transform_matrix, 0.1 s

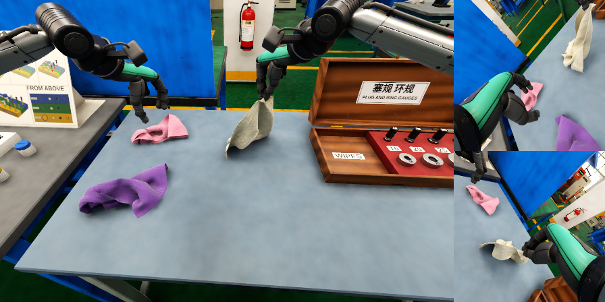R 611 -54 197, 8 5 -100, 83 54 9, 0, tips 16 42 124, 24 48 125, 7 45 124, -10 43 56, -22 41 51. L 559 220 174, 0 0 -100, -96 29 0, 50, tips 15 -14 124, 24 -79 125, 6 -79 126, -10 -40 66, -22 -39 59. Base. Head 4 36. Camera 149 6 443, 72 6 -70, 7 -100 -1
right matrix: -0.547 0.833 0.081 0.611 0.837 0.545 0.048 -0.054 -0.005 0.094 -0.996 0.197; gripper: 0.000; thumb: 0.016 0.042 0.124; index: 0.024 0.048 0.125; middle: 0.007 0.045 0.124; ring: -0.010 0.043 0.056; little: -0.022 0.041 0.051
left matrix: -0.295 -0.956 0.001 0.559 -0.956 0.295 0.001 0.220 -0.001 0.000 -1.000 0.174; gripper: 0.050; thumb: 0.015 -0.014 0.124; index: 0.024 -0.079 0.125; middle: 0.006 -0.079 0.126; ring: -0.010 -0.040 0.066; little: -0.022 -0.039 0.059
base: 0.000 0.000 0.000
head: 0.071 0.628

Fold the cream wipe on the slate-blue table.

right matrix: -0.555 0.825 0.105 0.598 0.832 0.550 0.069 -0.056 -0.001 0.125 -0.992 0.227; thumb: 0.018 0.064 0.115; index: 0.020 0.038 0.120; middle: 0.005 0.038 0.120; little: -0.021 0.041 0.051
left matrix: -0.294 -0.956 0.001 0.558 -0.956 0.294 0.001 0.220 -0.001 0.000 -1.000 0.173; little: -0.021 -0.039 0.059
